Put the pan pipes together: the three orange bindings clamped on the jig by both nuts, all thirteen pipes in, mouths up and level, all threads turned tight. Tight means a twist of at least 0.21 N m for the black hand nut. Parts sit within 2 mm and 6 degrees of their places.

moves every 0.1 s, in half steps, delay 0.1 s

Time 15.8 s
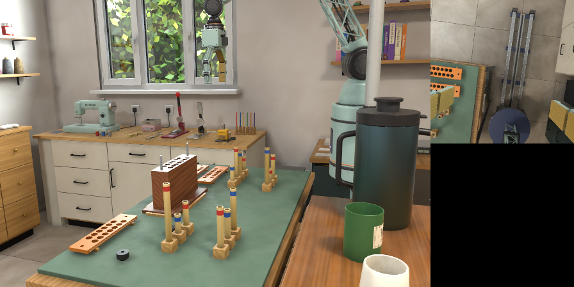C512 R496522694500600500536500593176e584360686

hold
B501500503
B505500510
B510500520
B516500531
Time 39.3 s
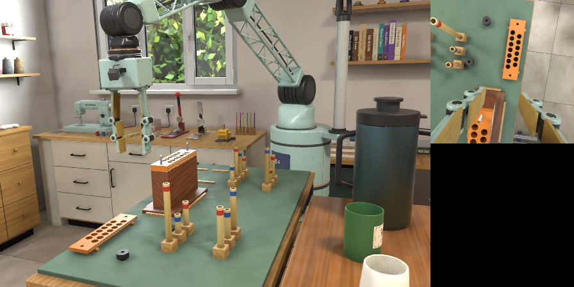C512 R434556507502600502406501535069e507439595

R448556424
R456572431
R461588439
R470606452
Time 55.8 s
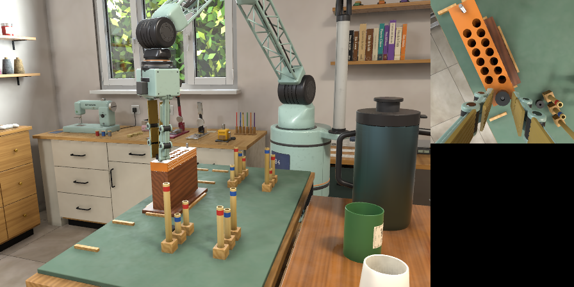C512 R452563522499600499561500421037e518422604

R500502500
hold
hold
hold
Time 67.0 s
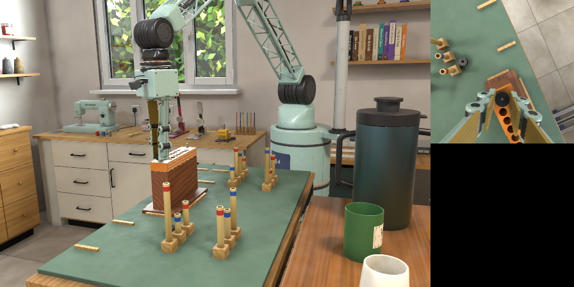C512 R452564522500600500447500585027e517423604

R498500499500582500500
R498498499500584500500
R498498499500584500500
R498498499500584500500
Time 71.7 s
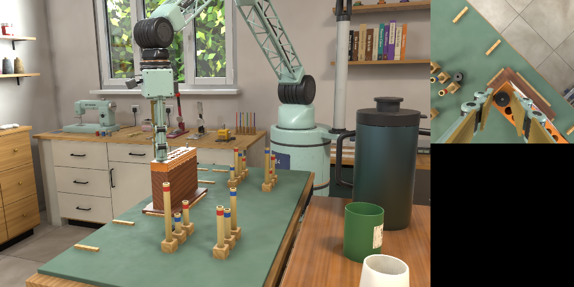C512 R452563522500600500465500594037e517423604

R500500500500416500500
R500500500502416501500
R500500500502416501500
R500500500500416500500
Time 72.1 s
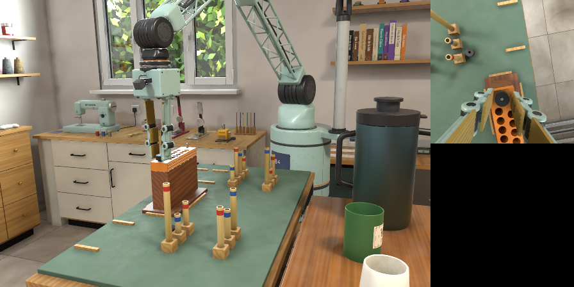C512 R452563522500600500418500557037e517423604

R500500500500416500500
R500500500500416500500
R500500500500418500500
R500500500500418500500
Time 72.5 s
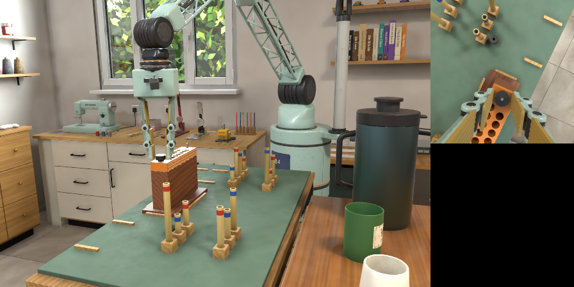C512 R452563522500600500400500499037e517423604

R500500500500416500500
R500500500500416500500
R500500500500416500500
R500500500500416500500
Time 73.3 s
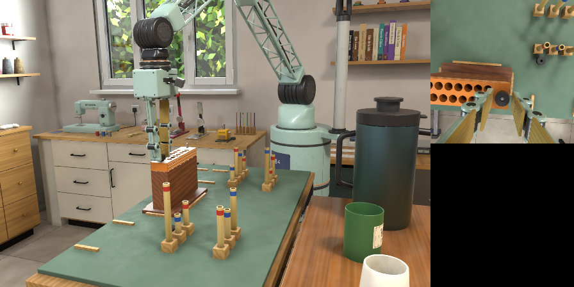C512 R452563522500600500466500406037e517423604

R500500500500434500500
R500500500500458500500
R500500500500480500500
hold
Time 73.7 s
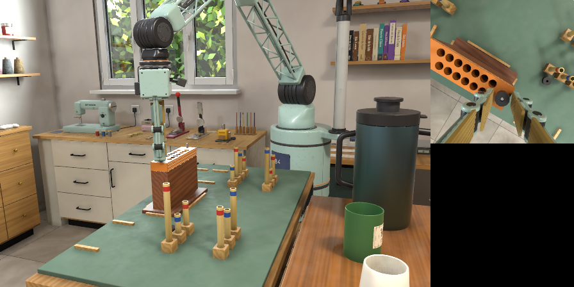C512 R452563522500600500507500400037e517423604

hold
R500500500500500500480
hold
hold
hold
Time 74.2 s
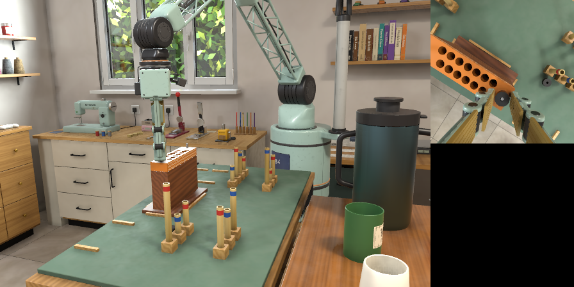C512 R452563522500600500508500400029e517423603

hold
hold
hold
R500500500500524500500
R500500500500558500500
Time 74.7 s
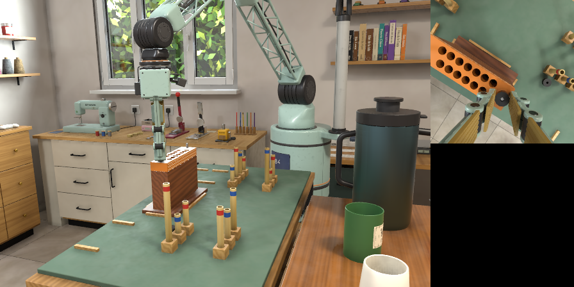C512 R452563522500600500507500400028e517423603

R500500500500578500500
R500500500500582500500
R500500500500584500500
R500500500500584500500
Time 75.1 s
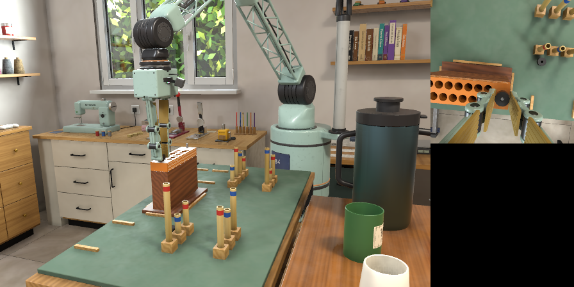C512 R452564522500600500454500411028e517423604

R500500500500584500500
R500500500500584500500
R500500500500584500500
R500500500500582500500
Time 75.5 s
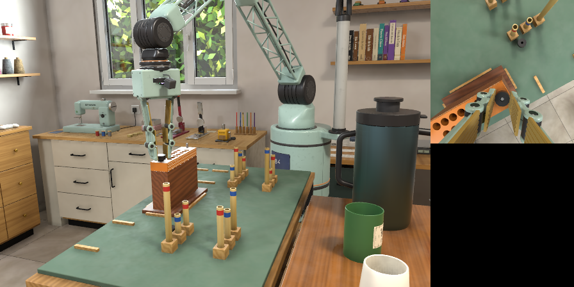C512 R452564522500600500411500454028e517423604

R500500500500582500500
R500500500500584500500
R500500500500584500500
R500498500500584500500
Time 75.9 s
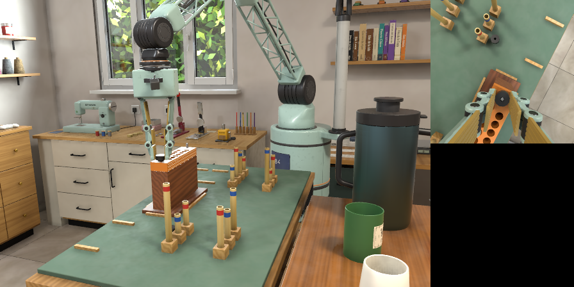C512 R452564522500600500401500512028e517423604

R500498500500582500500
R500498500500582500500
R500498500500584500500
R500498500500584500500
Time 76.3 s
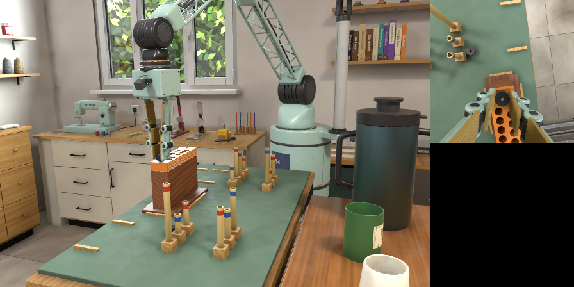C512 R452564522500600500425500566028e517423604

R500498500500584500500
R500498500500584500500
R500498500500584500500
R500498500500582500500
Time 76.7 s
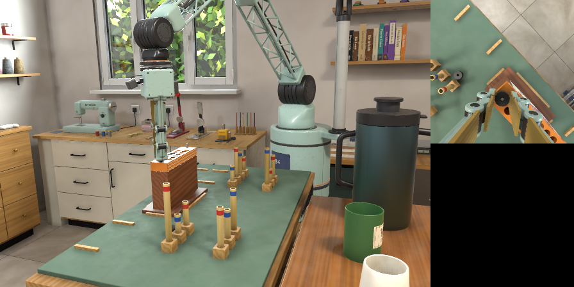C512 R452564522500600500476500597028e517423604

R500498500500582500500
R500498500500584500500
R500498500500584500500
R500498500500584500500
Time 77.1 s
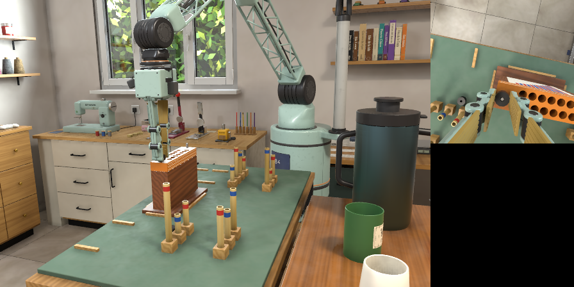C512 R452564522500600500536500593028e517423604

R500498500500582500500
R500498500500584500500
R500498500500584500500
R500498500500584500500
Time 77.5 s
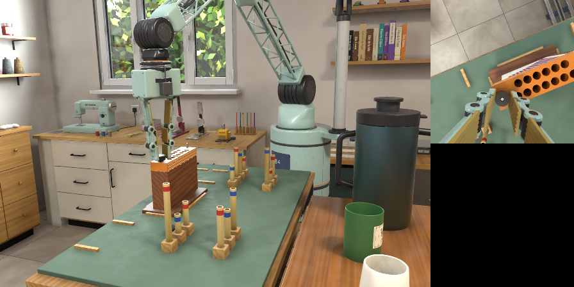C512 R452564522500600500583500557028e517423604

R500498500500582500500
R500498500500564500500
R500498500500534500500
hold
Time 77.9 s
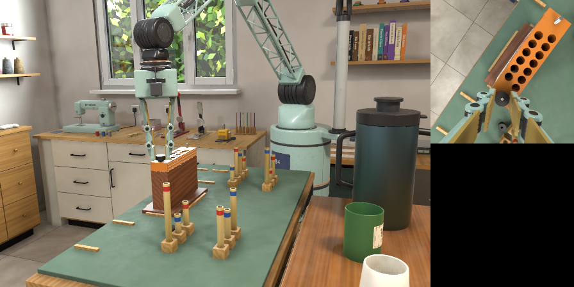C512 R452564522500600500600500509028e517423603

hold
hold
R500498500500498500510
R500498500500500500509
hold
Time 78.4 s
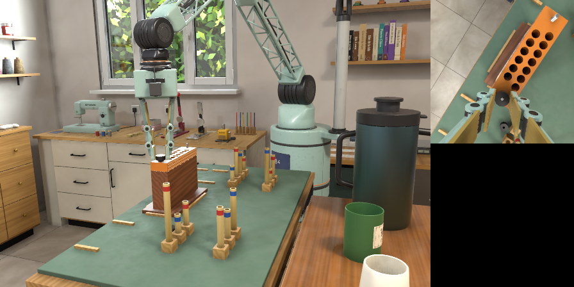C512 R452564522500600500600500508030e517423603

hold
R500500500500480500500
R500500500500448500500
R500500500500424500500
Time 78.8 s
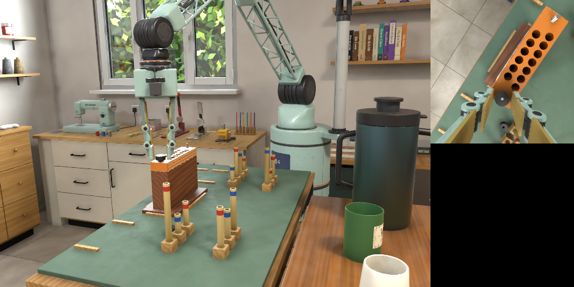C512 R452563522500600500599500512038e517423604

R500500500500416500500
R500500500500414500500
R500500500500414500500
R500500500500414500500
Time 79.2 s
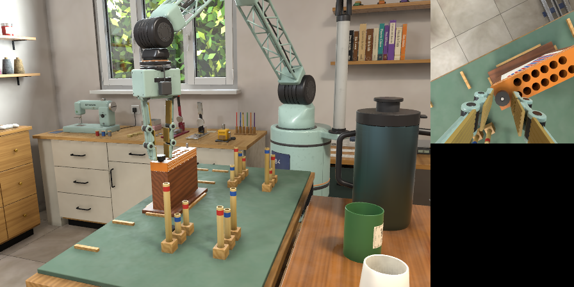C512 R452563522500600500577500564038e517423604

R500500500500416500500
R500500500500416500500
R500500500500414500500
R500500500500414500500
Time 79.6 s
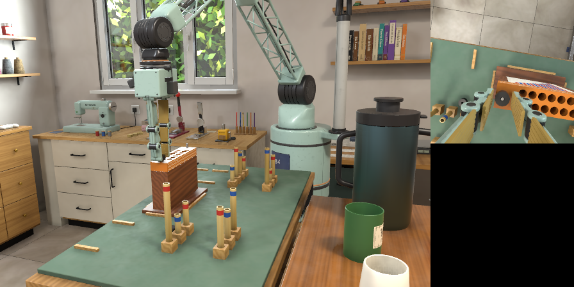C512 R452563522500600500525500597038e517423604

R500500500500416500500
R500500500502416501500
R500500500502416501500
R500500500500414500500
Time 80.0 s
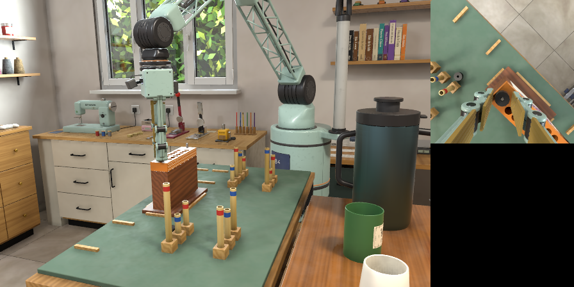C512 R452563522500600500465500594038e517423604

R500500500500414500500
R500500500500416500500
R500500500500416500500
R500500500500416500500
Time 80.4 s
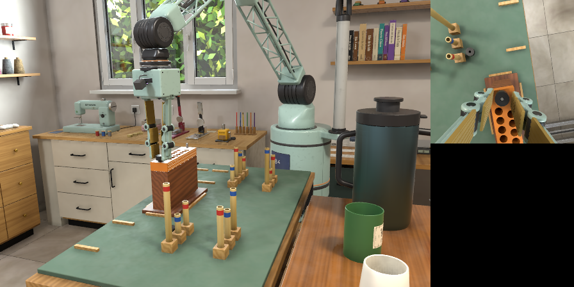C512 R452563522500600500417500556038e517423604

R500500500500414500500
R500500500500414500500
R500500500500416500500
R500500500500416500500
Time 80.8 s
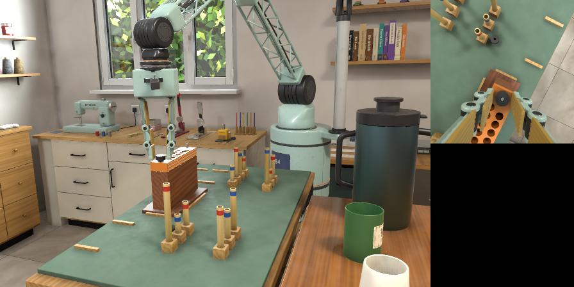C512 R452563522500600500400500497038e517423604

R500500500500416500500
R500500500500414500500
R500500500500414500500
R500500500500416500500
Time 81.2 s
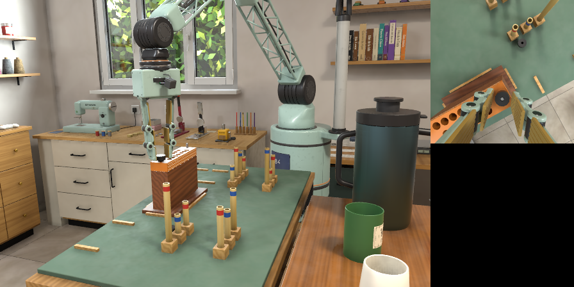C512 R452563522500600500420500440038e517423604

R500500500500416500500
R500500500500416500500
R500500500500416500500
R500500500500428500500
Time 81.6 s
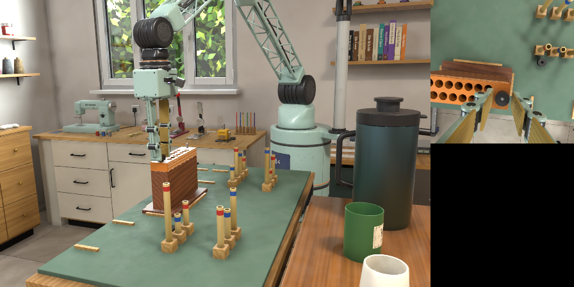C512 R452563522500600500469500405038e517423604

R500500500500450500500
R500500500500474500500
hold
hold
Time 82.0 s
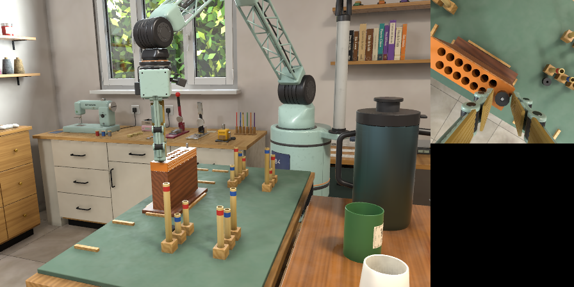C512 R452563522500600500507500400038e517423604

hold
R500500500500500500480
hold
hold
hold
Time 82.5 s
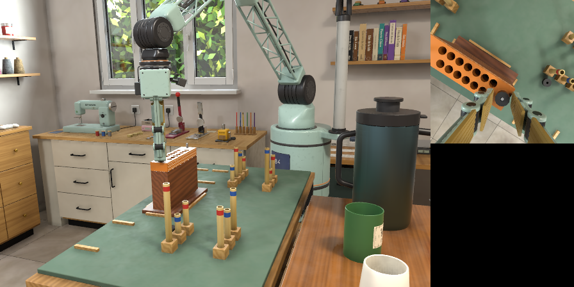C512 R452563522500600500508500400033e517423604

hold
hold
R500500500500520500500
R500500500500552500500
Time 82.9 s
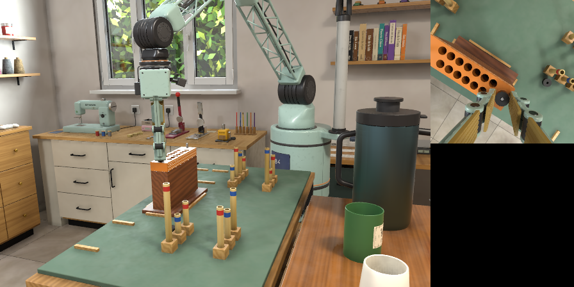C512 R452563522500600500507500400028e517423603

R500500500500576500500
R500500500500584500500
R500500500500586500500
R500500500500586500500
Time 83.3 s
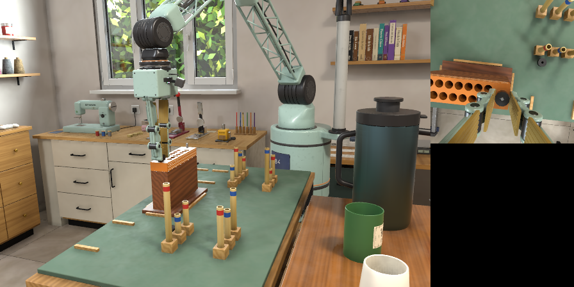C512 R452563522500600500455500411028e517423603

R500500500500584500500
R500500500500584500500
R500500500500586500500
R500500500500586500500
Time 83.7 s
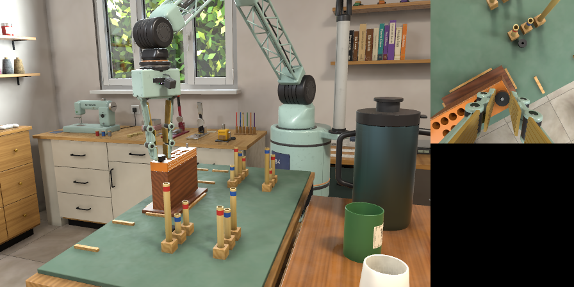C512 R452564522500600500412500453028e517423604

R500500500500584500500
R500500500500584500500
R500500500500586500500
R500500500500586500500
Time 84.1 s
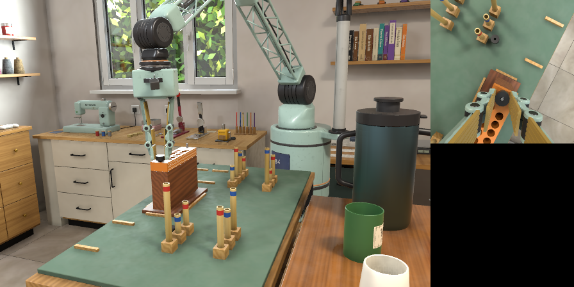C512 R452564522500600500401500513028e517423604

R500500500500586500500
R500500500500584500500
R500500500500584500500
R500498500500584500500
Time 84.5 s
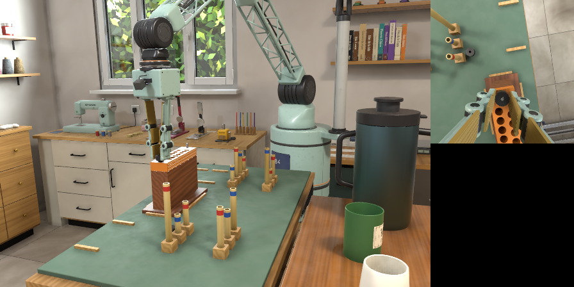C512 R452564522500600500426500568028e517423604

R500498500500586500500
R500498500500586500500
R500498500500586500500
R500498500500584500500
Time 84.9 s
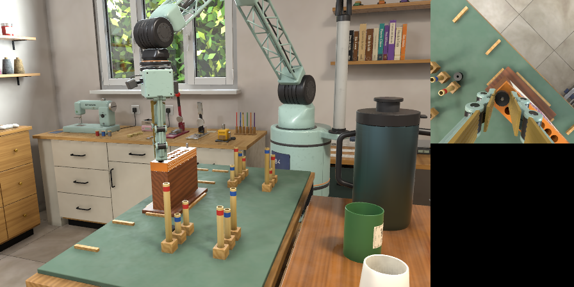C512 R452564522500600500480500598028e517423604

R500498500500584500500
R500498500500586500500
R500498500500586500500
R500498500500586500500
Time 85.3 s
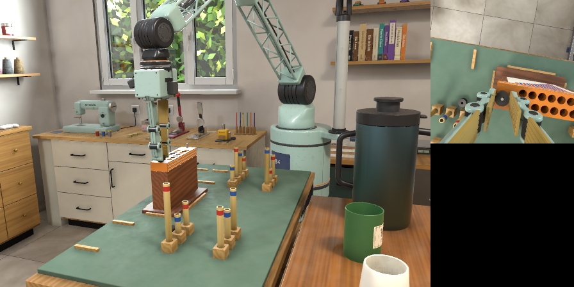C512 R452564522500600500540500592028e517423604

R500498500500586500500
R500498500500586500500
R500498500500586500500
R500498500500588500500
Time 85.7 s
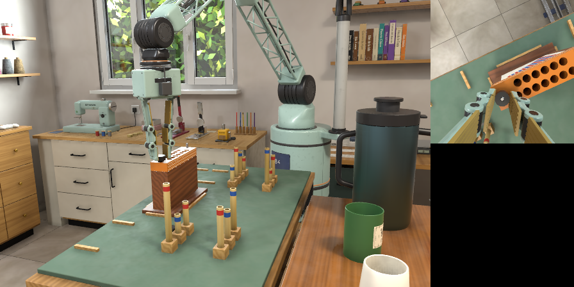C512 R452564522500600500585500553029e517423604

R500498500500588500500
R500500500500586500500
R500500500500580500500
R500500500500554500500
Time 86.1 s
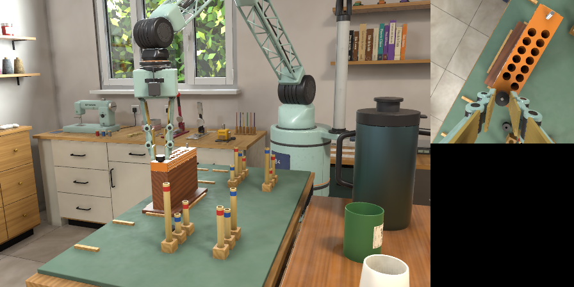C512 R452564522500600500600500495028e517423603

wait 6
R500502500
hold
hold
R500502500498502499511
hold
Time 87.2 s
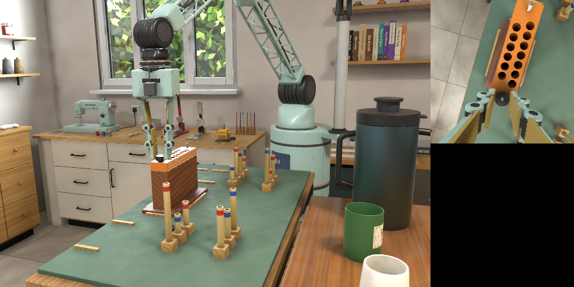C512 R452564522500600501598500479028e517423603

hold
R500500500500502500500
R500488500
R500472500
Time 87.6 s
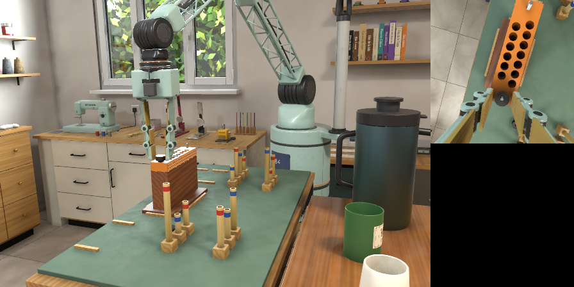C512 R452564522500600500598500478039e517423604

R502462492500490500500
R505464476500470500500
R509486458502450501500
R512512444502432501500
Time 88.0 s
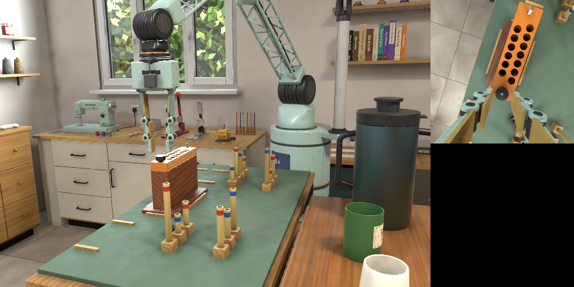C512 R453557520500600499599500487039e519421604

R513534437500422500500
R511544436500420500500
R512546435500420500500
R514546435498420499500
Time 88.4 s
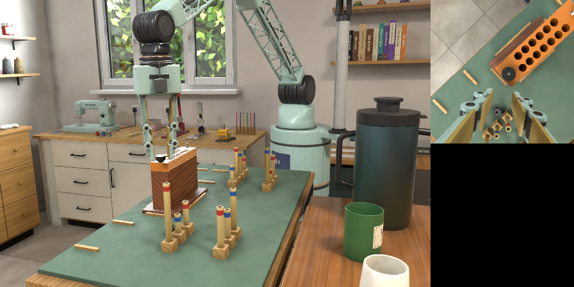C512 R455562508500600501592500538039e518430595

R512548435497420501500
R514548435497420501500
R513562437497422501500
R510580443497428501500
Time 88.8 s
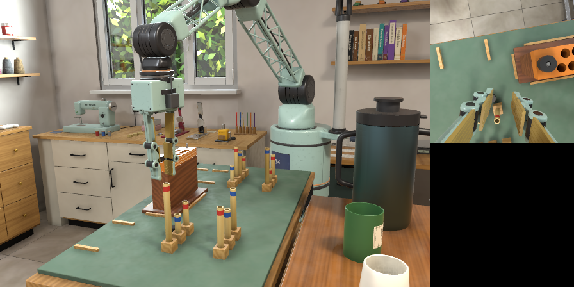C512 R458571495500600501556499583039e518442585

R509592453496442500500
R507592468496462500500
R501576485497480501500
R501552494
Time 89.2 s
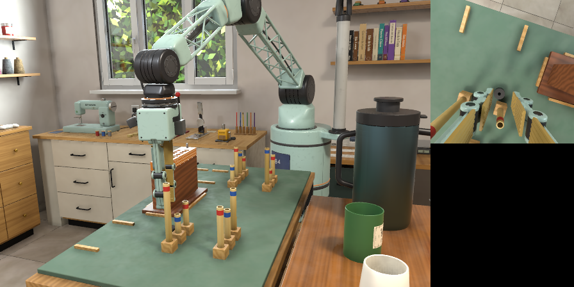C512 R460589485501600502517498599039e516456576

R501530498
hold
R499502502497500501500
hold
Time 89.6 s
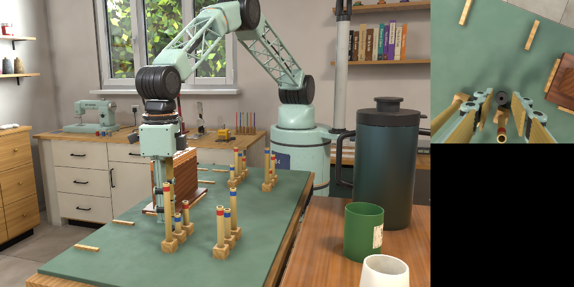C512 R460596484500600501514499599039e515460574

hold
R501510498500498500500
R501520498500494500500
R501534498
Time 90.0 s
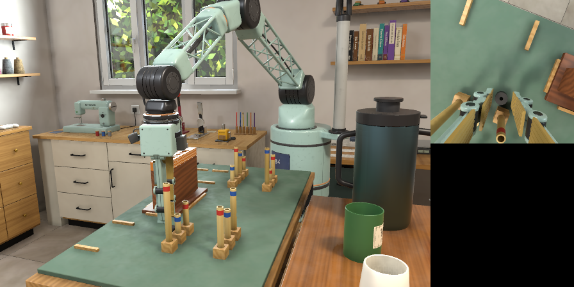C512 R460596484500600500513500599039e515459574

R500538500
R500534500
R500522500498500499478
R500508500
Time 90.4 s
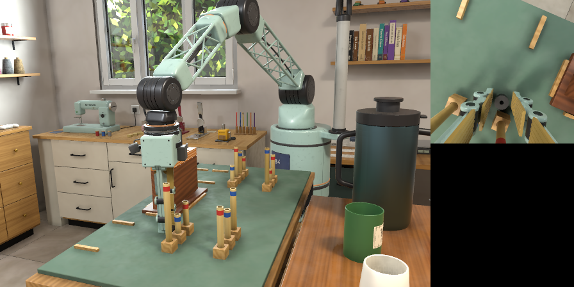C512 R460604484500600501511499599039e515463572

hold
hold
hold
hold
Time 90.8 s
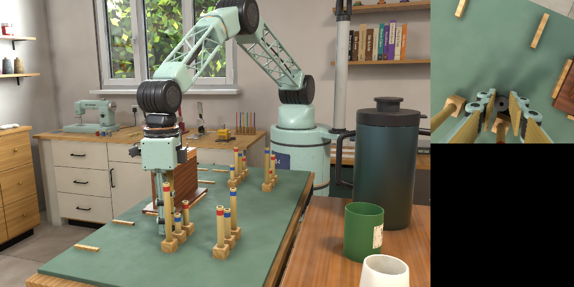C512 R460605484500600500511500599028e514463572

R500498500
R500482500
R501458503500498500500
R501424507500492500500
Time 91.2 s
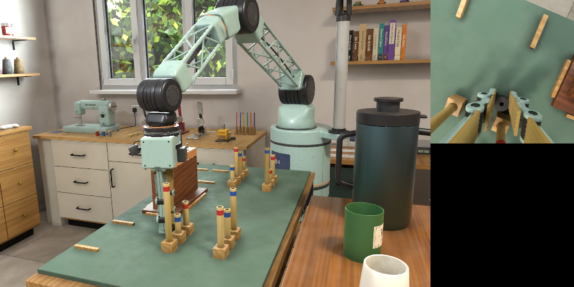C512 R460603484500600500511500599027e514463573

R500400513500482500500
R503388526502466501500
R506392538503450499500
R507410550503436499500
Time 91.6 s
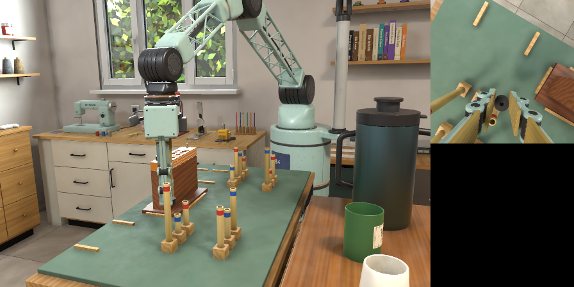C512 R460583488499600499493501600027e518450579

R507426559504426497500
R508446562504420497500
R508458562504418500500
R508470562504418500500
